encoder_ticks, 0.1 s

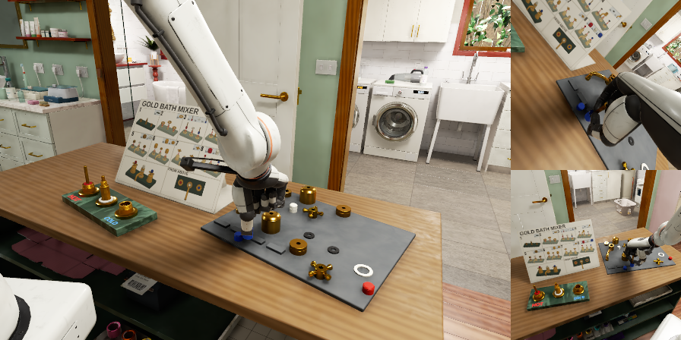R joints 50 20 127 77 32 -131, 477 -313 62, 6 -1 -100, 99 -8 6, 0, tips 24 51 154, 26 76 157, 9 62 93, -14 58 83, -30 58 75. Torso joints 547. Base. Camera -191 -369 464, 93 6 -36, 8 -100 2
2619,2276,3488,2927,2409,560,0,24,51,154,26,76,157,9,62,93,-14,58,83,-30,58,75,547,0,0,2048

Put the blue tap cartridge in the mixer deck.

2571,2223,3521,2914,2391,613,0,25,59,151,27,70,153,9,63,90,-15,60,80,-30,59,73,547,0,0,2048
